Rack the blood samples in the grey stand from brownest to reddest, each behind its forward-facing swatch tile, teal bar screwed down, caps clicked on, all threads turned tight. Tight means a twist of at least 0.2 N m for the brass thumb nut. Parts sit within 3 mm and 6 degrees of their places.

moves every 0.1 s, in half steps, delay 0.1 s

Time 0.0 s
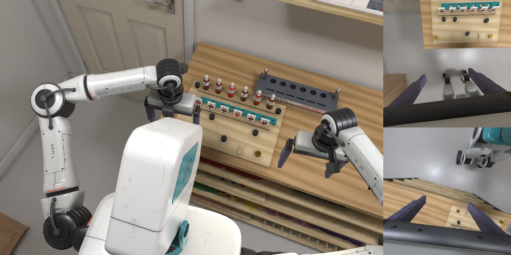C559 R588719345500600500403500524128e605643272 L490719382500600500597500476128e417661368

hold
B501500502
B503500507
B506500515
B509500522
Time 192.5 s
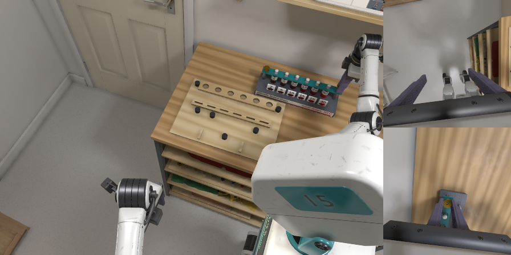C559 R663768458500600501447500415023e650725388 L475719304500600500538500593128e478662229

R500502500498604501500
R499502498500598500510
R499502498500556500500
R499502498498504501500
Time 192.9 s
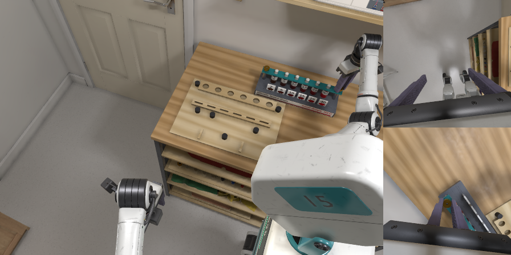C559 R663768458500600501406500467023e649726389 L475719304500600500538500593128e478662229

R499502498498450501500
R499502498500410500500
R500500500500396500500
R500500500500394500500
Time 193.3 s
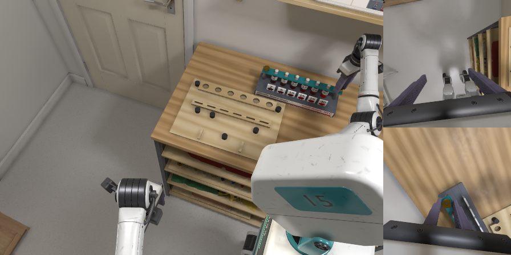C559 R663768458500600500426500433033e652723387 L475719304500600500538500593128e478662229

R501500502500394500500
R500500500500396500500e509486495
R500498500500396500500
R500500500501394502500
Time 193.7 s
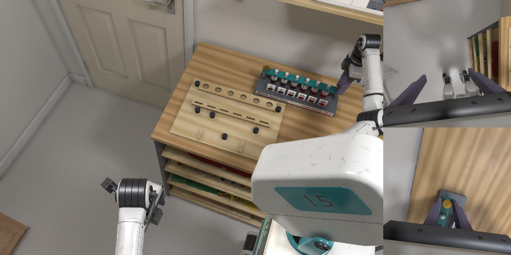C559 R663768458500600500497500400033e654719386 L475719304500600500538500593128e478661229

R500500500501394502500e509488495
R500500500500396500500e500502500
R500500500500396500500
R498500501500394500500e500500500
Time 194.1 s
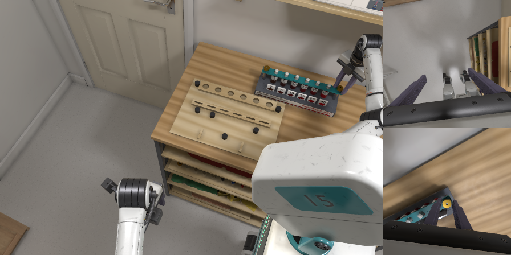C559 R663768458500600500562500422033e655718385 L475719304500600500538500593128e478662229

R500500500500394500500e498502501
R501500502501396502500e498502501
R500500500500396500500e500502500
R500500500500394500500e501500497
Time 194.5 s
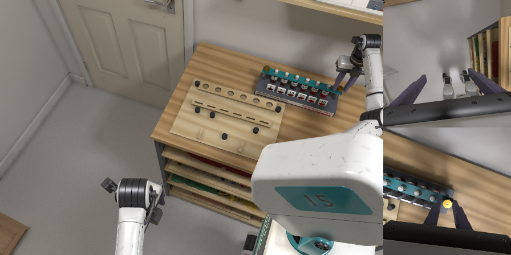C559 R663768458500600500600500501033e655718385 L475719304500600500538500593128e478662229

R502500499500394500500e500500500
R500500500500396500500
R500500500500396500500e499502503
R500500500500394500500
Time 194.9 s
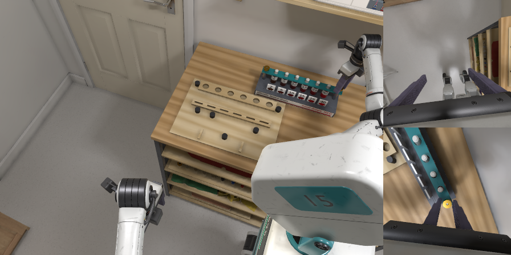C559 R663768458500600500568500573033e656718385 L475719304500600500538500593128e478662229

R498500501501394502500e499502503
R502500499500394500500e496506501
R500500500500396500500
R500500500500396500500e499500503
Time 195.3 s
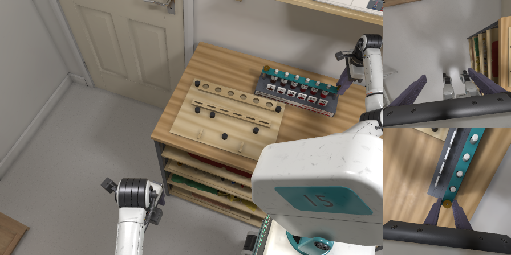C559 R663768458500600500494500600033e656717385 L475719304500600500538500593128e478661229

R500500500500394500500
R500502500500394500500e506490498
R502500499499396498500e506490498
R500500500500402500500e499502503
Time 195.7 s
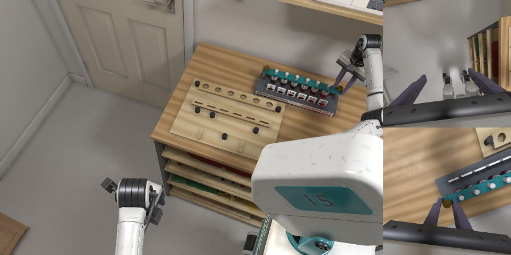C559 R663768458500600500424500565033e656716385 L475719304500600500538500593128e478662229

R498500501500440500500
R500500500500480500500
hold
hold
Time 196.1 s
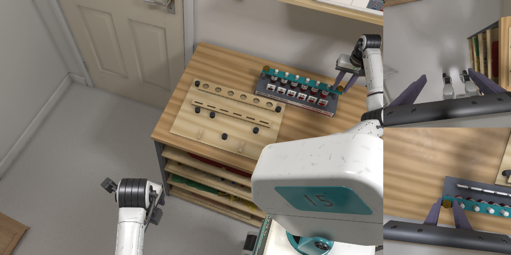C559 R663768458500600500405500533033e656717385 L475719304500600500538500593128e478662229

R500500500500494500487
R500498500500498500500
R500498500500538500500
R500500500500584500500e489518506
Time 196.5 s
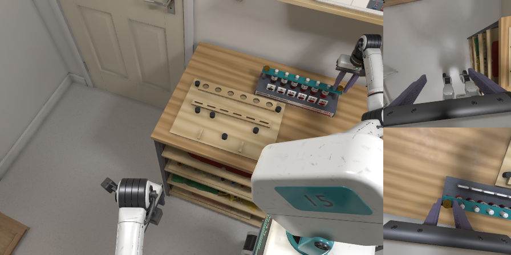C559 R663768458500600500406500535033e656717385 L475719304500600500538500593128e478662229

R500500500500604500500
R500500500500606500500
R500500500500606500500e486520507
R500500500500608500495
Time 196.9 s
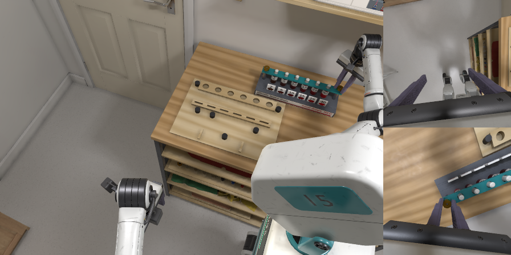C559 R663768458500600500458500591023e653721386 L475719304500600500538500593128e478662229

R500500500500608500500
R500500500500608500500e484518508
R500500500500608500500e491510505
R500500500500606500500
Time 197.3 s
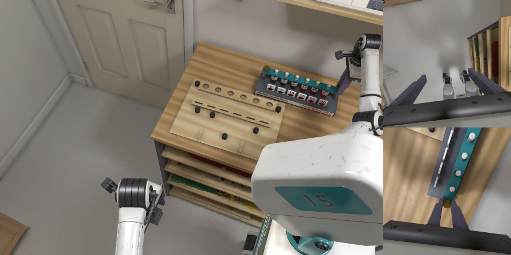C559 R663768458500600500538500592023e650724388 L475719304500600500538500593128e478662229

R499500498500606500500e502500499
R499500498500608500500e505496496
R499500498500608500500
R499500498500606500500e498502501
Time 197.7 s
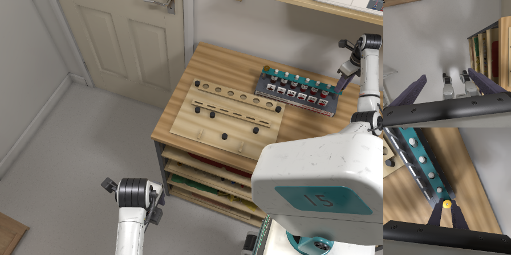C559 R663768458500600500590500544023e651724388 L475719304500600500538500593128e478662229

R499500498500606500500
R499500498500608500500e504498499
R499500498500608500500
R499500498500608500500e502498499
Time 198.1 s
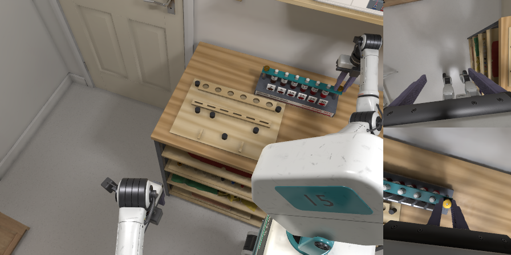C559 R663768458500600500589500455023e650725388 L475719304500600500538500593128e478662229

R499500498500608500500
R499500498500606500500e500500500
R499500498500606500500e504498499
R499500498500608500500e501500502
